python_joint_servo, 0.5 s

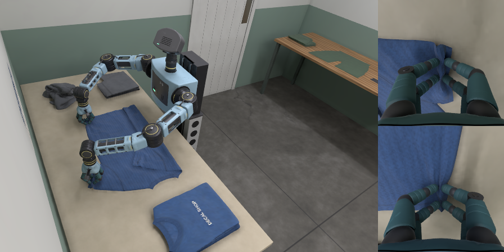R joints 77 48 -92 90 81 -79 42, 507 -237 14, 0 0 -100, 100 2 0, 5, tips 19 -12 127, 19 8 126, -19 9 127, -19 -8 127. L joints 77 26 -88 50 -97 80 -5, 609 232 14, 0 0 -100, 87 -50 0, 7, tips 19 13 128, 19 -10 127, -19 -10 127, -19 10 127. Torso joints 658. Base. Camera 769 1155 1148, -48 -60 -64, -84 54 12
right.servo_j([1.348, 0.832, -1.608, 1.569, 1.416, -1.372, 0.739])
right.gripper.move(0.005)
right.move_thumb(0.019, -0.012, 0.127)
right.move_index(0.019, 0.008, 0.126)
right.move_middle(-0.019, 0.009, 0.127)
right.move_ring(-0.019, -0.008, 0.127)
left.servo_j([1.351, 0.448, -1.535, 0.869, -1.690, 1.395, -0.093])
left.gripper.move(0.007)
left.move_thumb(0.019, 0.013, 0.128)
left.move_index(0.019, -0.010, 0.127)
left.move_middle(-0.019, -0.010, 0.127)
left.move_ring(-0.019, 0.010, 0.127)
torso.move(0.658)
base.move(0.000, 0.000, 0.000)

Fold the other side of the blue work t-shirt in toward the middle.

right.servo_j([1.346, 0.844, -1.610, 1.593, 1.409, -1.369, 0.753])
right.gripper.move(0.000)
right.move_thumb(0.019, -0.010, 0.128)
right.move_index(0.019, 0.006, 0.127)
right.move_middle(-0.019, 0.007, 0.127)
right.move_ring(-0.019, -0.005, 0.127)
left.servo_j([1.350, 0.465, -1.537, 0.898, -1.692, 1.395, -0.080])
left.gripper.move(0.000)
left.move_thumb(0.019, 0.008, 0.127)
left.move_index(0.019, -0.005, 0.127)
left.move_middle(-0.019, -0.005, 0.127)
left.move_ring(-0.019, 0.005, 0.127)
